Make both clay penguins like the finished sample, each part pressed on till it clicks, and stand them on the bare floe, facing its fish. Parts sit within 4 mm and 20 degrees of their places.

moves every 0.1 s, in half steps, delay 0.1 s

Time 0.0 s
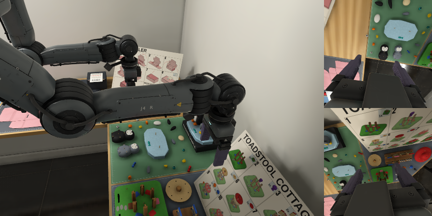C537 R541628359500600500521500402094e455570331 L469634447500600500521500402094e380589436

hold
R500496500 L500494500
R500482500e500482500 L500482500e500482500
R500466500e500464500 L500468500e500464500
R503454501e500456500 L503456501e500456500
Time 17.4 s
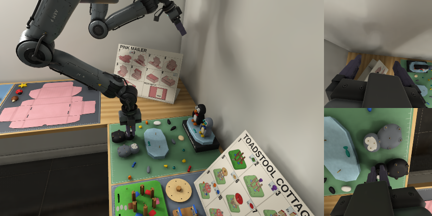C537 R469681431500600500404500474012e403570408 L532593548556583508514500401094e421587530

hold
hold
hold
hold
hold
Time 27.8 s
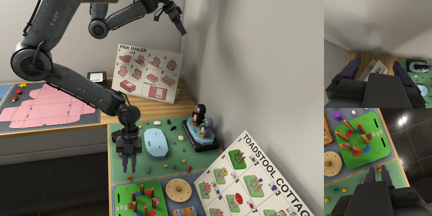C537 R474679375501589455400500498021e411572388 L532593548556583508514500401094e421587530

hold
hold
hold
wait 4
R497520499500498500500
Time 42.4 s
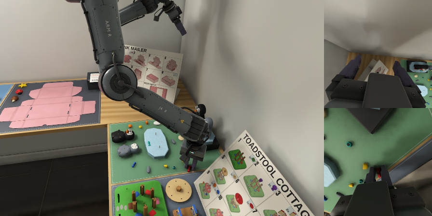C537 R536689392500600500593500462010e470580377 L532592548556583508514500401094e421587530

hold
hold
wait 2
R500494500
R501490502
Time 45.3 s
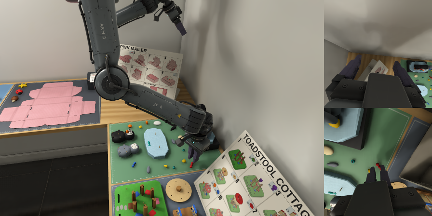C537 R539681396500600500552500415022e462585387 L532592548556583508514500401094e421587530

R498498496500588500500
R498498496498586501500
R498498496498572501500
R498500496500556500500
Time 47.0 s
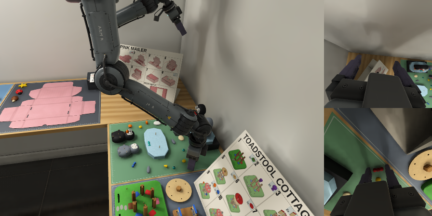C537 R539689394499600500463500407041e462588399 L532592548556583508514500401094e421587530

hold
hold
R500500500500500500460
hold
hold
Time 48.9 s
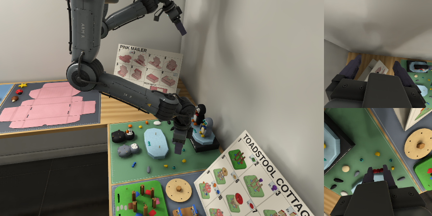C537 R517674405500600500479500402029e432584399 L532592548556583508514500401094e421587530

R392500557501474502500
R390502558501474502500
R393502559500474500500
R392500557500474500500
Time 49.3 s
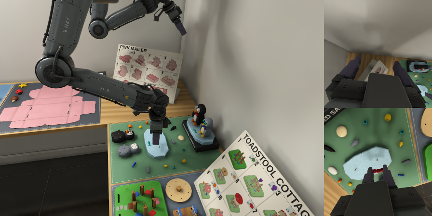C537 R493674418500600499500499400029e419576386 L532592548556583508514500401094e421587530

R394500556502474499500
R401502553502476499500
R412502548501478502500
R435502535501484502500
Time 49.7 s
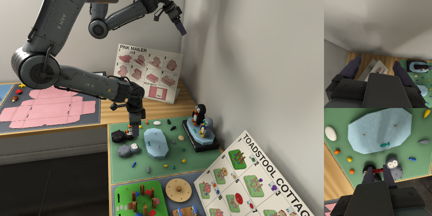C537 R470674429500600500519500402029e418570374 L532592548556583508514500401094e421587530

R457504522500490500500
R476506511500494500500
R490506507
hold
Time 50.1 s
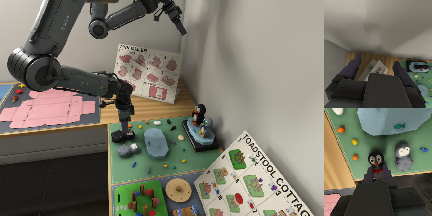C537 R462675434500600500526500403029e419570372 L532592548556583508514500401094e421587530

hold
R500500500
hold
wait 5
R500512500500498500500
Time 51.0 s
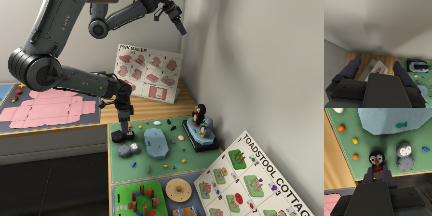C537 R461676434500600500526500403029e419570372 L532592548556583508514500401094e421587530

R500524500
R501520502
R500512500
R499508498
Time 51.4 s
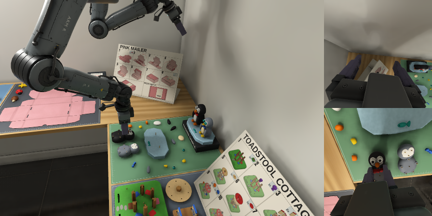C537 R462679434500600500526500404029e420571374 L532592548556583508514500401094e421587530

R500506500
R501506502
R500508500
hold
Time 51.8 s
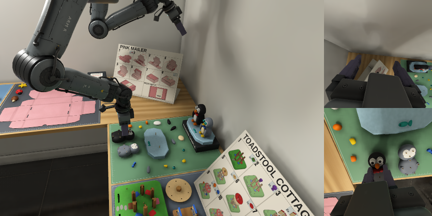C537 R462681434500600500527500404029e420572375 L532592548556583508514500401094e421587530

R500502500
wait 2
R500506500
R500508500
R500510500
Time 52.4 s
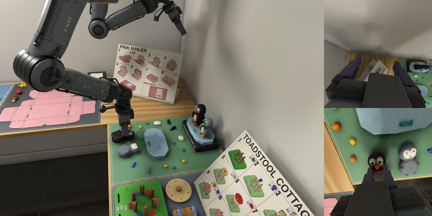C537 R462681434500600500526500404029e420572375 L532592548556583508514500401094e421587530

R500512500
hold
hold
R500506500
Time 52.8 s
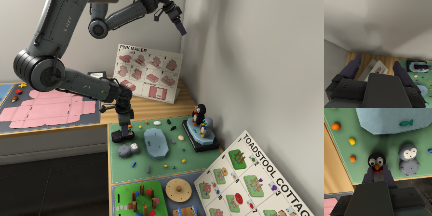C537 R462681434500600500526500404029e420572375 L532593548556583508514500401094e421587530

R500502500500500500510
R500500500500500500506
hold
hold
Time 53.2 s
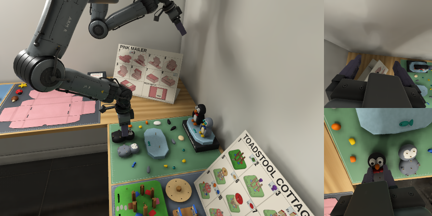C537 R461682434500600500527500404039e420572375 L532592548556583508514500401094e421587530

R500498500
R500486500
R504474503
R525470519500506500500
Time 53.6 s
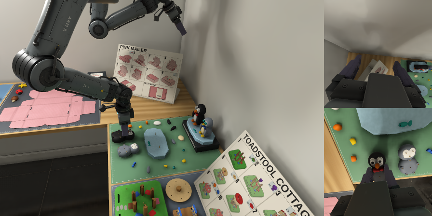C537 R462679434500600500526500404035e420571374 L532592548556583508514500401094e421587530

R549472539500512500506
R576482557500518500500
R588494565500520500500
R595498570500522500500
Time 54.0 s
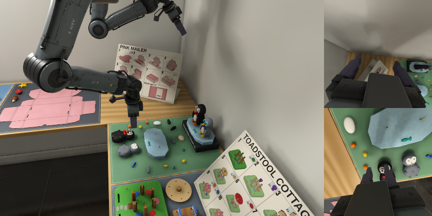C537 R477675446500600500514500401041e425578384 L532592548556583508514500401094e421587531

R592500569500522500500
R583506563500520500500
R569514552500516500500
R545522534500510500500
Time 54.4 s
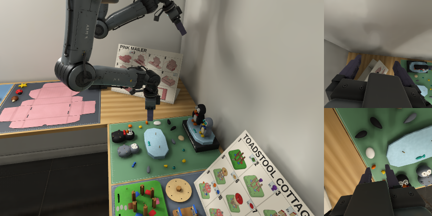C537 R495676460500600500499500400041e436586401 L532592548556583508514500401094e421587531

R524524518500506500500
R509520505
R503512501
hold
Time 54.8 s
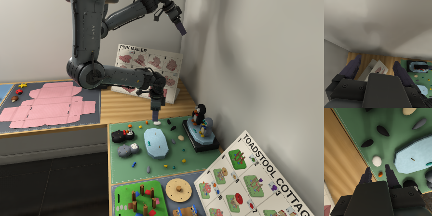C537 R498680462500600500497500400041e439587406 L532592548556583508514500401094e421587531

R498502501
hold
R500500500
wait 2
R500522500
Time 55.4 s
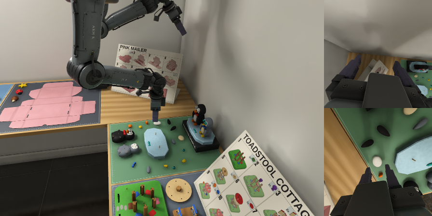C537 R498680462500600500497500400041e439587406 L532592548556583508514500401094e421587530

R499542503500498500500
R499540503
R500530500
R502518499
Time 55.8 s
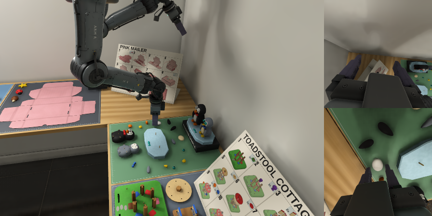C537 R498689462500600500498500400041e441588409 L532592548556583508514500401094e421587531

hold
R500502500
R499502498500500500460
R500500500
